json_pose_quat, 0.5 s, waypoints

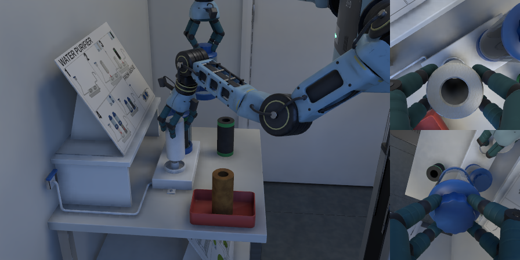R 470 -209 1156, 1 0 -100, 92 40 1, 28, tips 19 -22 130, 19 22 130, -19 20 130, -19 -22 130. L 544 -68 955, 26 -18 -95, -54 -84 1, 38, tips 19 27 130, 19 -27 131, -19 -28 131, -19 27 131. Base. Camera 368 1013 1496, 10 -89 -45, -99 -10 -1
{"right": {"position": [0.470, -0.209, 1.156], "rotation": [0.002, 0.550, 0.835, 0.002], "gripper": 0.028, "thumb": [0.019, -0.022, 0.130], "index": [0.019, 0.022, 0.130], "middle": [-0.019, 0.020, 0.130], "ring": [-0.019, -0.022, 0.130]}, "left": {"position": [0.544, -0.068, 0.955], "rotation": [0.049, 0.948, -0.276, 0.154], "gripper": 0.038, "thumb": [0.019, 0.027, 0.130], "index": [0.019, -0.027, 0.131], "middle": [-0.019, -0.028, 0.131], "ring": [-0.019, 0.027, 0.131]}, "base": [0.000, 0.000, 0.000]}

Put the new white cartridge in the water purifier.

{"right": {"gripper": 0.013, "thumb": [0.018, -0.004, 0.123], "index": [0.020, -0.011, 0.114], "middle": [-0.018, -0.008, 0.116], "ring": [-0.018, 0.009, 0.115]}, "left": {"position": [0.547, -0.067, 0.945], "rotation": [0.049, 0.947, -0.275, 0.159], "gripper": 0.024, "thumb": [0.019, 0.017, 0.128], "index": [0.019, -0.011, 0.126], "middle": [-0.019, -0.011, 0.126], "ring": [-0.019, 0.011, 0.126]}}
